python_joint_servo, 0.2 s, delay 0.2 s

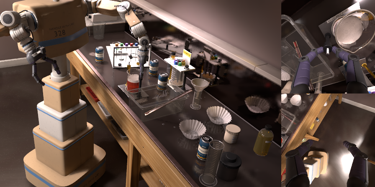R joints 102 80 -71 118 -84 4 -139, 415 -421 370, 54 17 -82, 3 -98 -18, 84, tips 0 -51 146, 0 50 146. L joints 99 6 -128 51 -65 29 85, 512 219 170, 0 0 -100, -60 80 0, 19, tips 0 17 146, 0 -19 146. Torso joints 630. Base. Camera 1450 -1268 1059, -46 73 -50, 82 56 7
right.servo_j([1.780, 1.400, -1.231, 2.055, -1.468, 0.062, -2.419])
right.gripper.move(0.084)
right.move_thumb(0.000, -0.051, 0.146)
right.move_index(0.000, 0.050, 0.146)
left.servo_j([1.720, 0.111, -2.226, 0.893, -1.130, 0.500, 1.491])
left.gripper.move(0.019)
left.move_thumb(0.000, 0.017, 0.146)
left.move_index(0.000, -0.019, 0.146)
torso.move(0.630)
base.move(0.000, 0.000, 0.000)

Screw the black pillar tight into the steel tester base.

right.servo_j([1.776, 1.402, -1.234, 2.061, -1.462, 0.059, -2.416])
left.servo_j([1.720, 0.122, -2.224, 0.908, -1.124, 0.493, 0.658])
left.gripper.move(0.004)
left.move_thumb(0.000, 0.006, 0.141)
left.move_index(0.000, 0.001, 0.139)
torso.move(0.632)
